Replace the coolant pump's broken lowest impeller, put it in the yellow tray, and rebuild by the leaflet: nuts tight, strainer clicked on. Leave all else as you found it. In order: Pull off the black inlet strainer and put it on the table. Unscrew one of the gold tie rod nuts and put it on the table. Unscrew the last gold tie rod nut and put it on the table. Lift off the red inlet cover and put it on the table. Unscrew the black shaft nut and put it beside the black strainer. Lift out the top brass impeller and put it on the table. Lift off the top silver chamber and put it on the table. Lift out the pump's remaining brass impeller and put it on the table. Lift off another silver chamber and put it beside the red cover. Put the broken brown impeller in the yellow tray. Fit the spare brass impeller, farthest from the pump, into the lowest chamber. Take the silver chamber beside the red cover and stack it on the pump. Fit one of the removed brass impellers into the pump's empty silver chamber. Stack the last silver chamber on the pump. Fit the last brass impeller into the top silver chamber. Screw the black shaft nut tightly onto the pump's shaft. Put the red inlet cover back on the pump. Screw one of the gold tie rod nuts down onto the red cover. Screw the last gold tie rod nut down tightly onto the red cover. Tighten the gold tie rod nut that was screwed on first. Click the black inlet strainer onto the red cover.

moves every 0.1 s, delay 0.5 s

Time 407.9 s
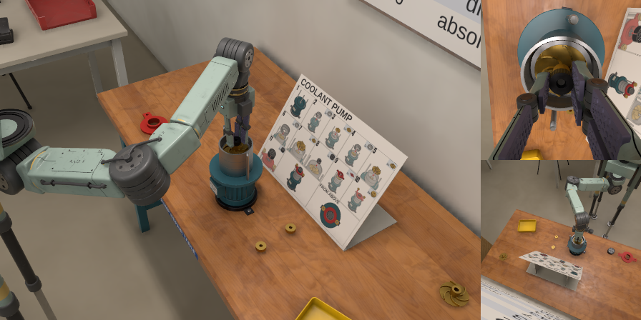C542 R498708500500600500569500572024e453668425

R500499500500447500500
R500499500500466500500
hold
R500500500500498500500
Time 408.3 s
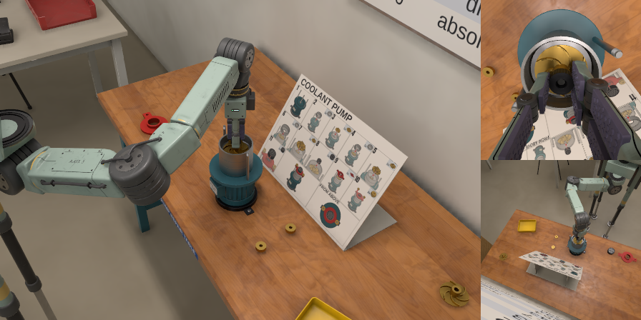C542 R498708500500600500490500600024e452667425

hold
hold
R500500500500501500510
R500500500500506500507
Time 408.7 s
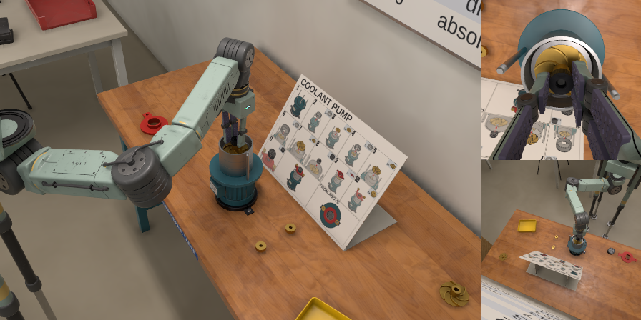C542 R498708500500600500428500569024e453670425

R500500500500526500500
R500500500500546500500
R500500500500555500500e495486499
R500499500500557500500
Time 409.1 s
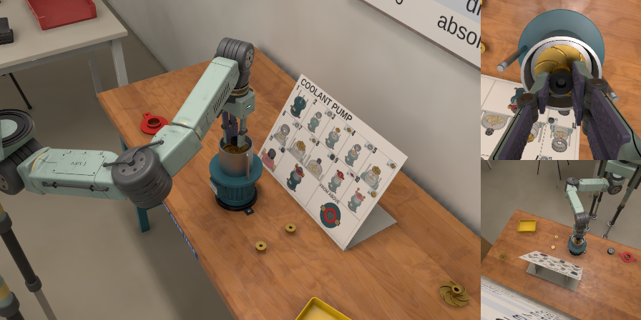C542 R498708500500600500427500568024e453670425

R500499500500558500500
R500500500500558500500
R500500500500559500500
R500500499500558500500
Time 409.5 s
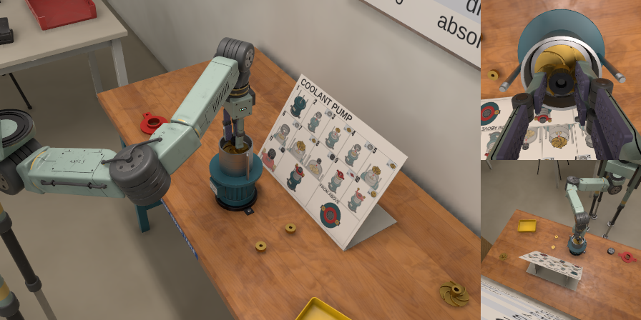C542 R498708500500600500467500594031e453668425

R500500500501558500500
R500500500500557500500e499497500
R500499500500558500500
R500500500500557500500e499500499
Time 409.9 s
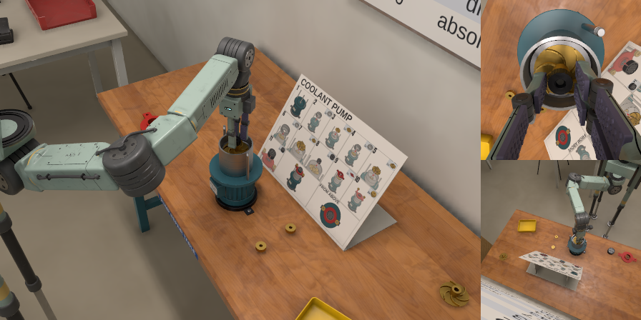C542 R498708500500600499552501586031e451662425

R500500500500559500500e500502499
R500501500500557500500e500500500
R500500500499558500500e501501500
R499499500500557500500
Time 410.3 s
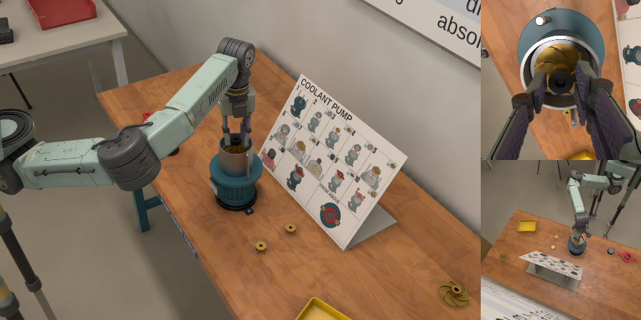C542 R498708500500600500599501514031e449658425

R500500501500559500500e501502500
R500500500500558500500
R500501500500558500500e501503500
R500499499499557500500e501502500
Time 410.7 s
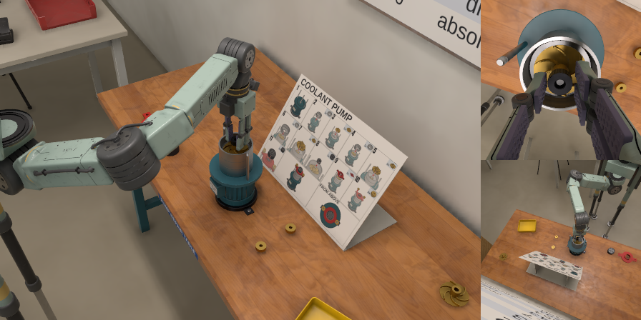C542 R498708500500600500574500433031e449658425

R500500500500558500500
R500500501500554500489e501502500
R500500500500532500500
R501501500500507500500
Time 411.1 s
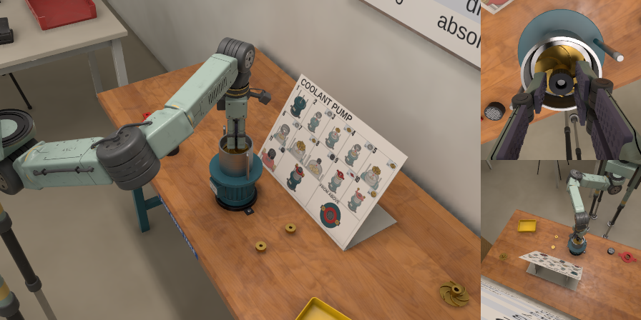C542 R498708500500600500495500400031e449658425

R500500500500476500500
R500500500500452500500
R500500500500442500500
R500499500500441500500
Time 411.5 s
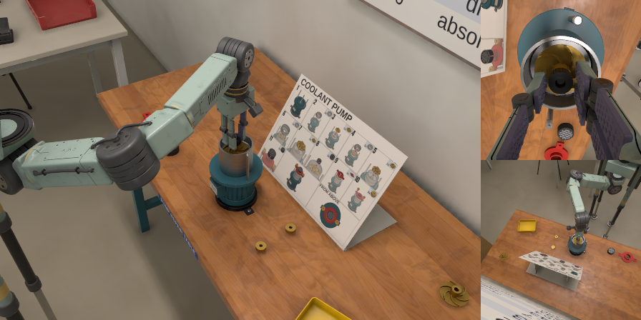C542 R498708500500600500424500435030e449658425

R500500500500441500500
R500500500500441500500
R500500500500442500500
R500500499500442500500e500501499
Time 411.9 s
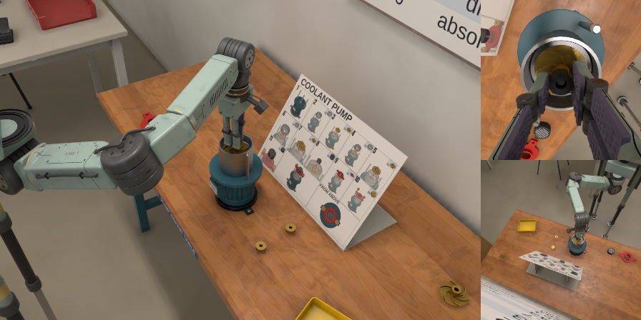C542 R498708500500600500459500409024e450661425

R500500499500442500500
R500500499500441500500
R500500500500443500500e499497500
R500500500500441500500
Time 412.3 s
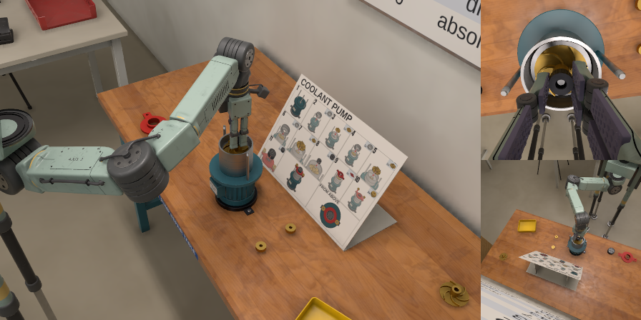C542 R498708500500600500547500412024e452666425

R500500500500441500500
R501500499500441500500e499497500
R501500500500441500500e498494500
R501500500500441500500
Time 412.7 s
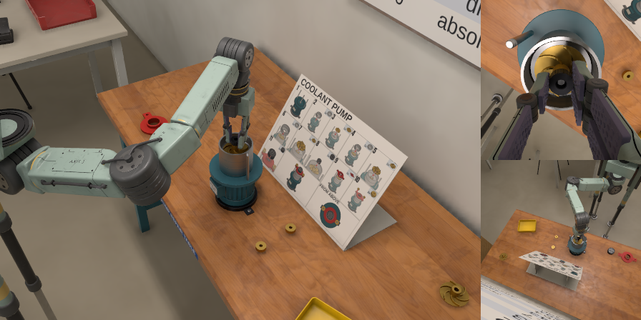C542 R498708500500600500598500480024e453669425

R501500500500441500500e500499500
R501500500500441500500e499495501
R500500500500442500500
R500500500500443500500
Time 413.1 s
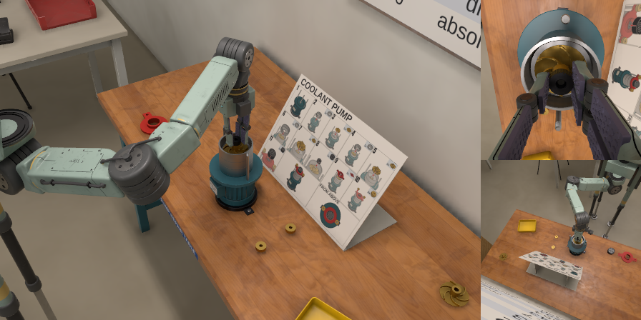C542 R498707500500600500576500564024e452668425

R500500500500442500500
R500500500500445500500e502503502
R500500500500466500500
R500500500500489500500
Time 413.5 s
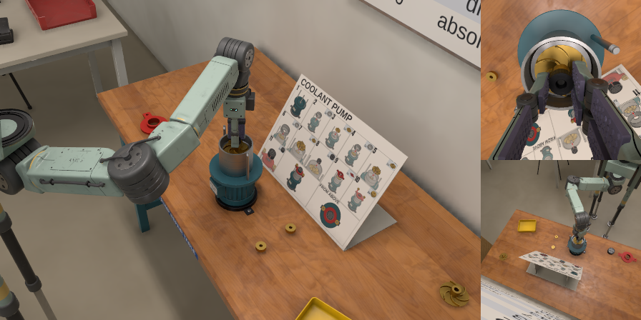C542 R498707500500600500497500600024e452667425

hold
hold
R500500500500501500510
R500500500500505500507
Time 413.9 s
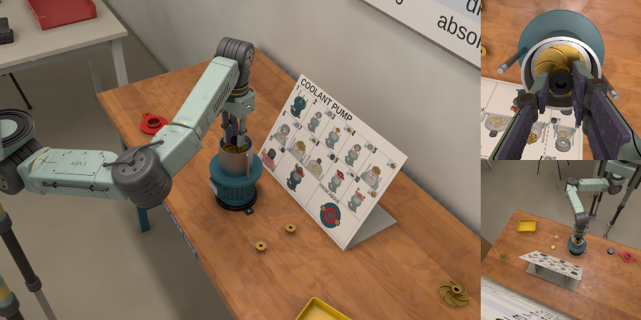C542 R498707500500600500425500567024e453670425

R500500500500525500500
R500500500500547500500
R500500500500557500500
R500500500500559500500e495486499
R500499500500558500500
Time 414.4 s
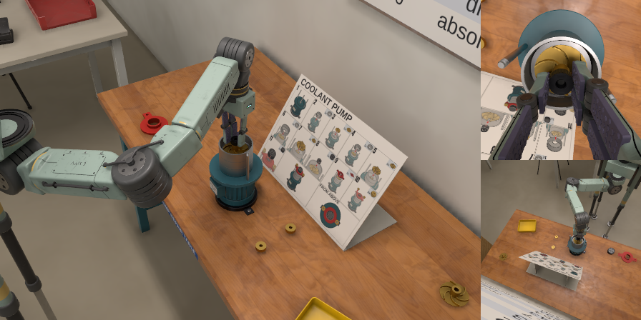C542 R498707500500600500423500564025e453670425

R500499500500558500500
R500500500500558500500
R500500500500559500500
R500500500500559500500
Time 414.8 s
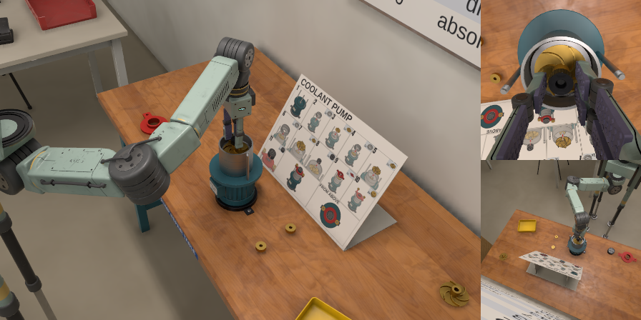C542 R498707500500600500473500596031e452667425

R500500499500557500500e498496499
R500500500500558500500
R500500500500557500500e500502499
R500499500500559499500e500502499
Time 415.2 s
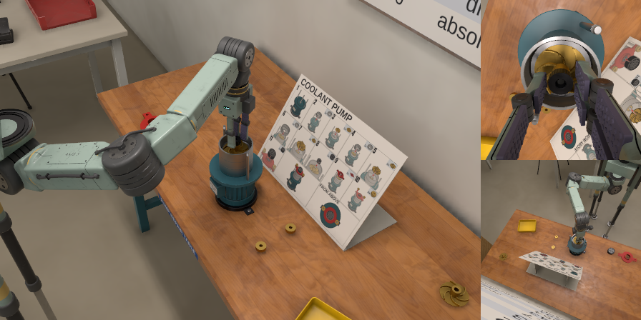C542 R498707500500600499558500582031e450661425

R500500500500559499500e499498500
R500500500500559500500e500500500
R500500500500559500500
R501500501500557500500e501502500
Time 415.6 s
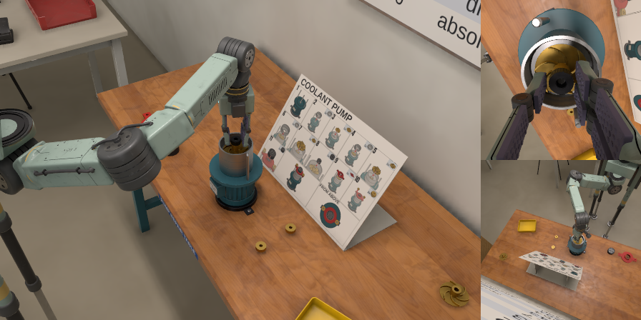C542 R498707500499600500600501507031e449658425

R500500500500558500500
R500501500500559500500e501503499
R500500500500558500500e501502500
R500500500500557500500e500501500
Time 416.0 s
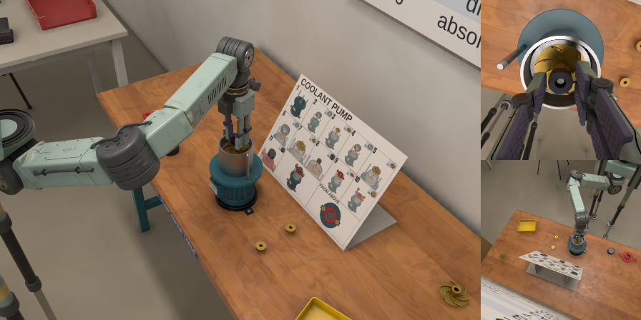C542 R498707500500600500567500425031e449658425

R500499500500555500489e501502500
R500500500500533500500
R500500500500506500500
R500500500500476500500
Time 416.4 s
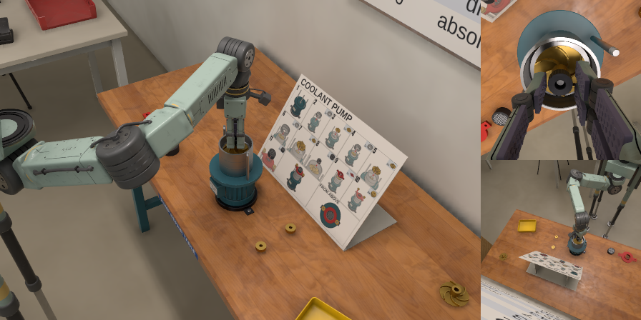C542 R498707500500600500484500401031e449658425

R500500500500453500500
R500500500500442500500
R500500500500440500500
R500500500500441500500
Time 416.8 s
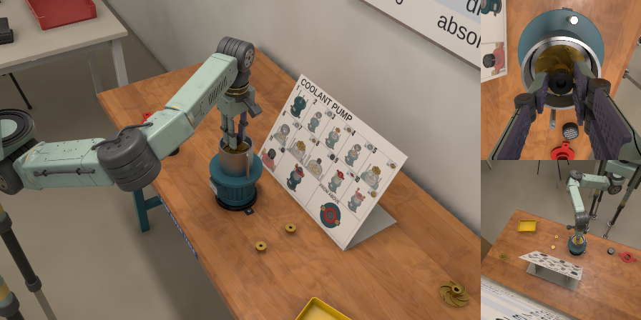C542 R498707500500600500423500437025e449658425

R500500499500443500500
R500500499500442500500
R500500499500440500500e500501500
R500500499500441500500
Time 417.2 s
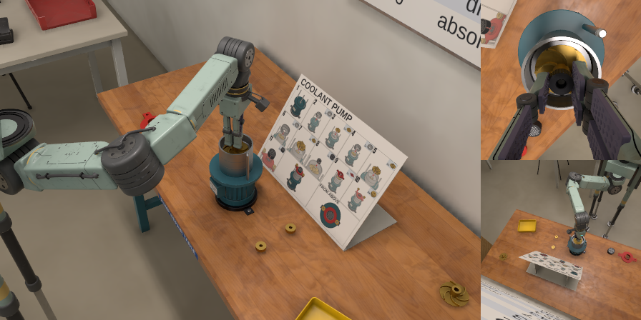C542 R498707500500600500470500405024e450662425

R500500499500442500500
R500500499500441500500e499497499
R500500499500441500500
R501500499500441500500
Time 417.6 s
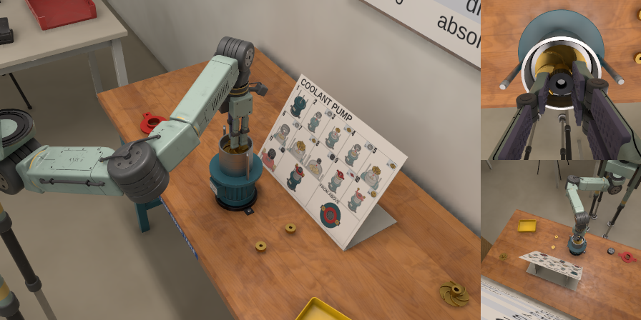C542 R498707500500600500556500417024e452667425

R501500500500442500500e499497500
R501500500500443500500
R501500500500443500500e501503501
R501500500500442500500e499497500
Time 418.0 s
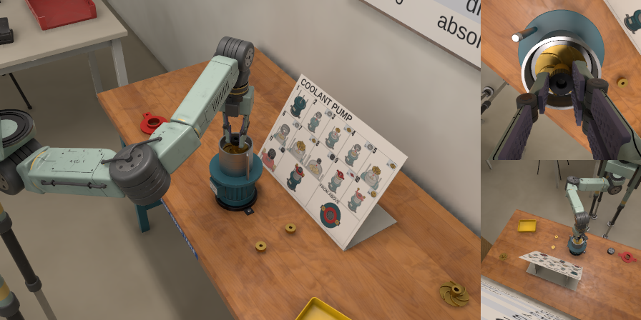C542 R498707500500600500600500492024e452667425

R501500500500441500500e498495500
R501500500500441500500
R501500500500442500500
R500500500500442500500
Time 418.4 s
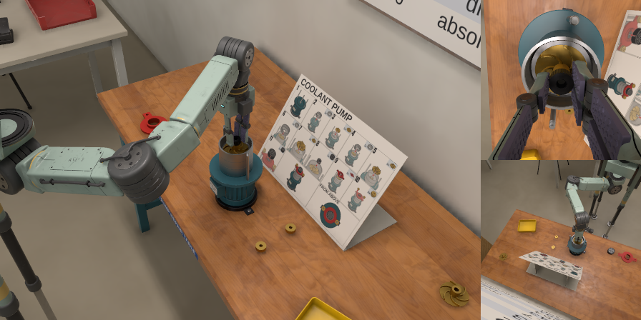C542 R498707500500600500568500573024e452668425

R500500500501446500500
R500500500500466500500
R500500500500488500500
hold
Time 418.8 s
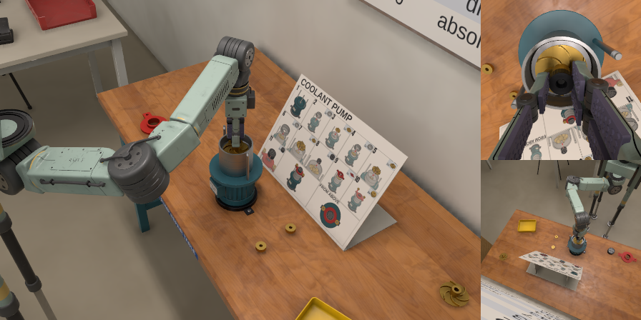C542 R498707500500600500486500599024e452668425

hold
R500500500500501500510e498494499
R500500500500506500507e496488498
R500500500500526500500e494483498
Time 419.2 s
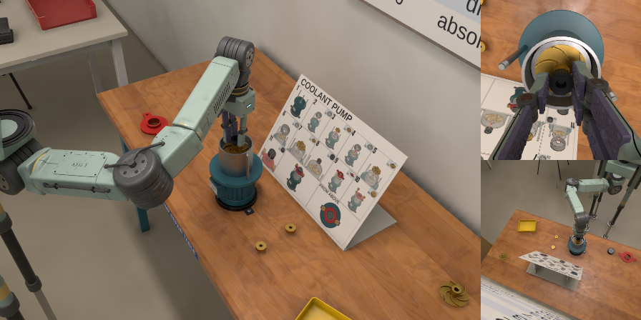C542 R498707500500600500424500564024e454672426

R500500500500547500500
R500500500500557500500
R500500500500559500500
R500500500500559500500e497492500
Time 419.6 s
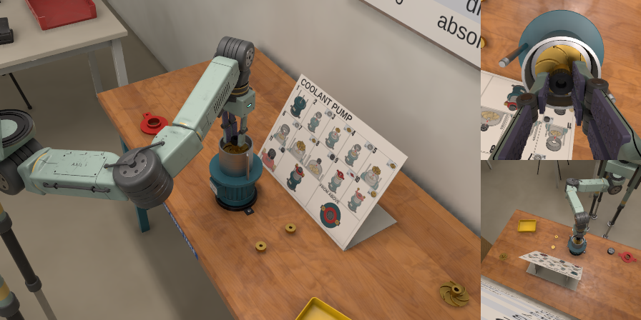C542 R498707500500600500422500563025e453671425

R500500500500558500500
R500500500500557500500
R500499500500559500500
R500499500500559500500e495490500
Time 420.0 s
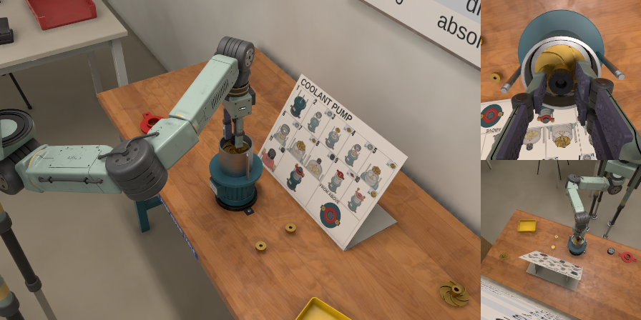C542 R498707500500600500472500596031e451664425

R500500500500558500500e498497500
R500500500500559500500e501503499
R500500500500559500500
R500500500500558500500e501502500
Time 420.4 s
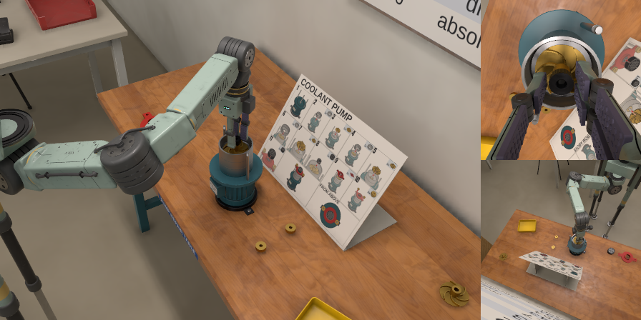C542 R498707500500600500557500582031e450660425

R500500500500558500500
R500501500500560500500e501503499
R500499500499558500500e501502500
R500500500500558500500e501501501
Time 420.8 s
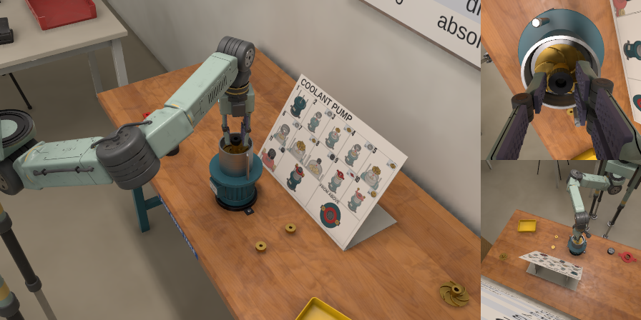C542 R498707500500600500600500506031e449658425

R500500501500559500500e500500500
R500500500500559500500e499498500
R500500500500558500500e501502500
R500500500500557500500
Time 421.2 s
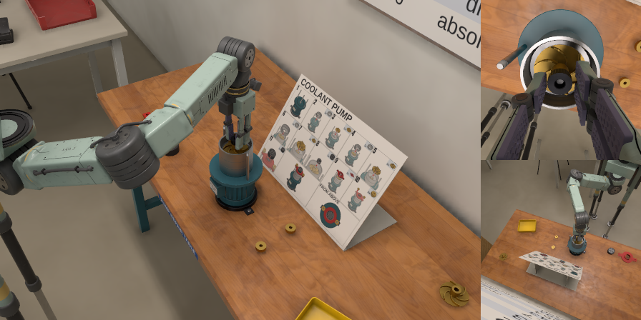C542 R498707500500600500567500426031e449658425

R500500500500555500489e502503500
R500500500499533500500
R500501500500506500500
R500500500500476500500e504509500
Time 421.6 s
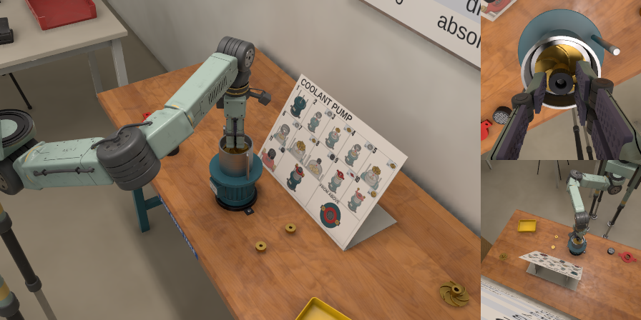C542 R498707500500600500484500401031e449658425

R500500500500452500500
R500500500500443500500
R500500500500441500500
R500500500500442500500
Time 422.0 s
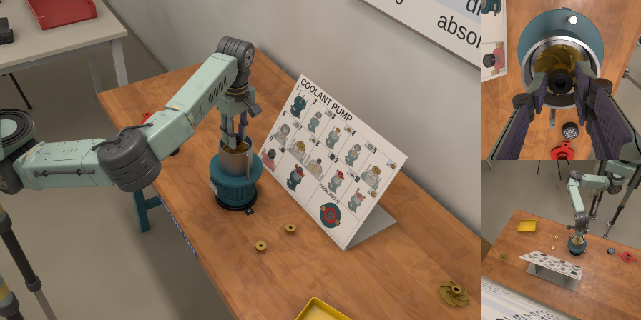C542 R498707500500600500423500437027e449659425

R500500499500441500500
R500500499500442500500e501503500
R500500499500441500500e500499500
R500500499500441500500
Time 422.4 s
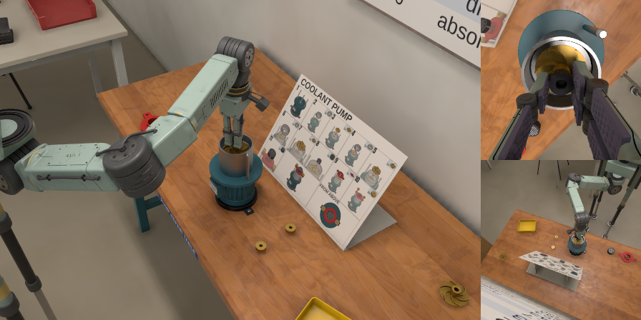C542 R498707500500600500471500404024e451663425

R500500499500442500500e500500500
R500500499500441500500e499497500
R500500499500441500500
R501500499500443500500e501501501
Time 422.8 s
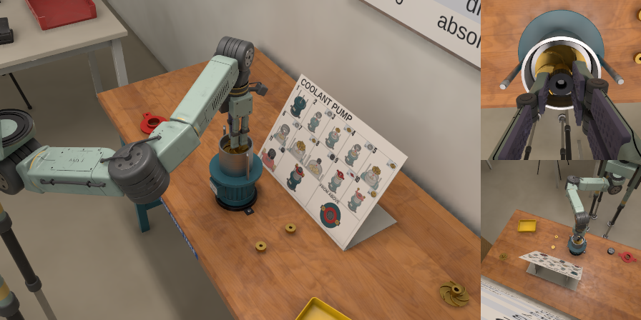C542 R498707500500600500556500417024e452667425

R501500500500441500500e498495500
R501500500500441500500
R501500500500441500500e500500500
R501500500500442500500e499496500
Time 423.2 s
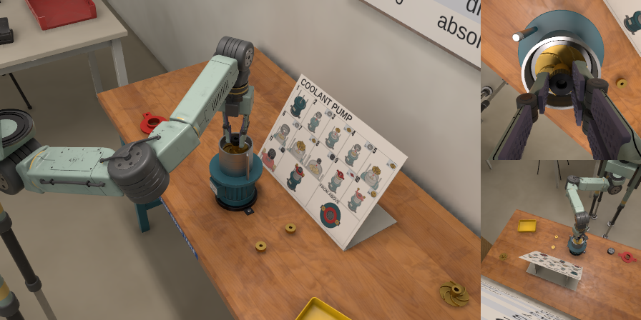C542 R498707500500600500600500493024e452667425

R501500500500442500500
R501500500500441500500e500501500
R501500500500441500500e498495500
R501500500500443500500
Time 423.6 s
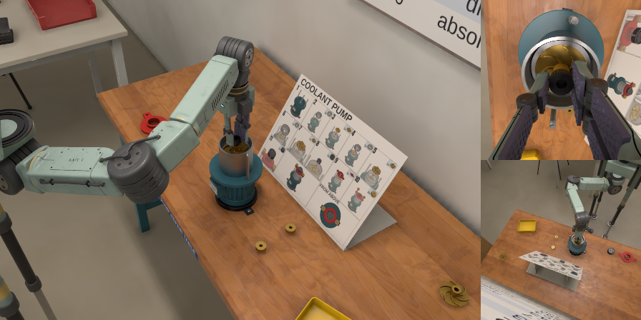C542 R498707500500600500568500573024e452668425

R500500500500447500500
R500500500500466500500
hold
hold
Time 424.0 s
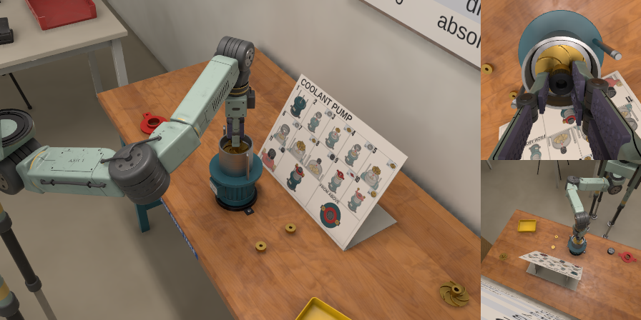C542 R498707500500600500485500599024e452667425

R500500500500500500500
R500500500500500500510
R500500500500501500507
R500500500500505500500
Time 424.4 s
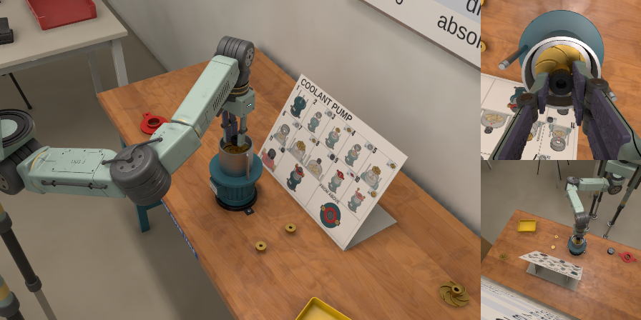C542 R498707500500600500423500564024e453669425

R500500500500525500500
R500500500500547500500
R500499500500556500500
R500499500500559500500
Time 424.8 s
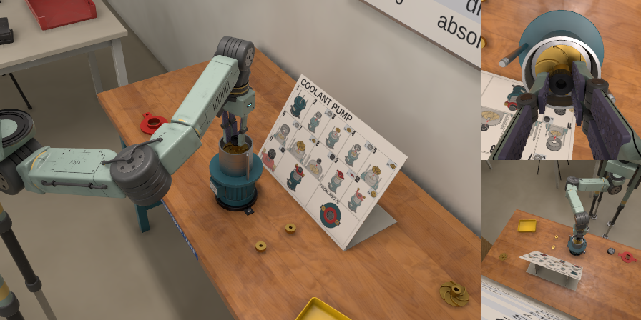C542 R498707500500600500422500563026e453669425

R500500500500557499500
R500500500500558500500
R500500500500559500500e494484501
R500500500500558500500
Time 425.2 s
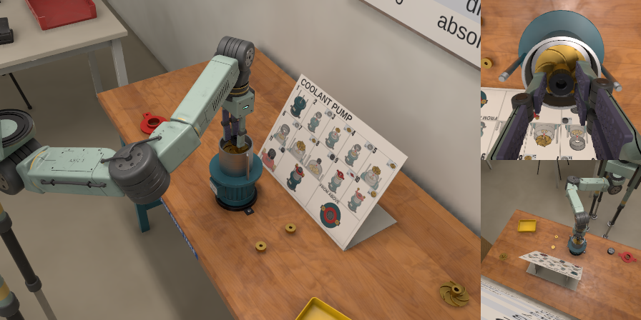C542 R498707500500600500451500587031e452667425

R500500500500557500500e497494500
R500500500500559500500e499499499
R500500500500557499500e500500499
R500500500500557499500e500501499
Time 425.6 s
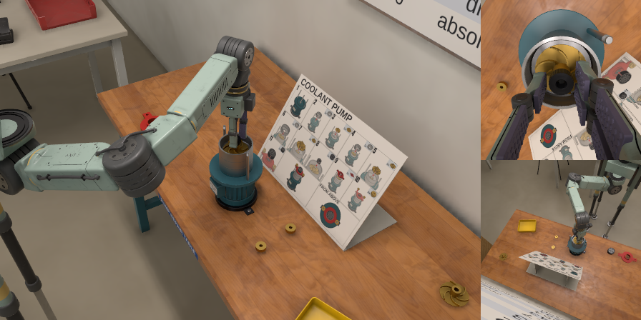C542 R498707500500600500537500593031e450662425

R500500500500559500500
R500500500500559500500e501502500
R500499500500559500500
R500500501500557500500e500500500
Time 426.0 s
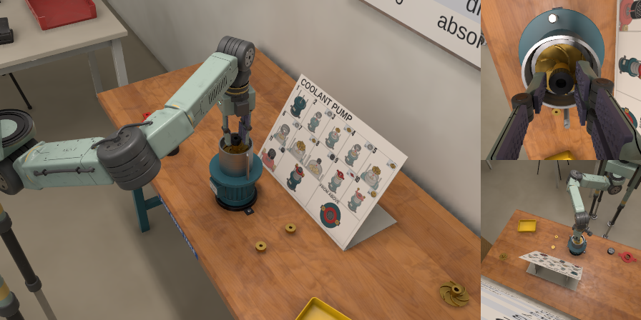C542 R498707500500600500596501529031e449658425

R500500500500557500500e500501500
R500501500500558500500e499500499
R501500500500558500500e500501500
R500499500500558500500e499498500
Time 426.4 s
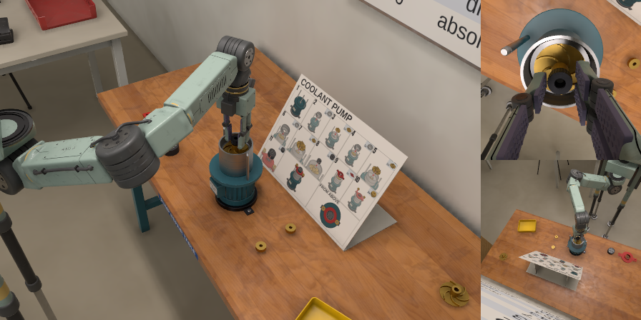C542 R498707500500600499583500444031e449658425

R500500500500558500500e501502499
R500500500500558500500
R500501500500557500500e501502500
R500500500499559500500e501502501
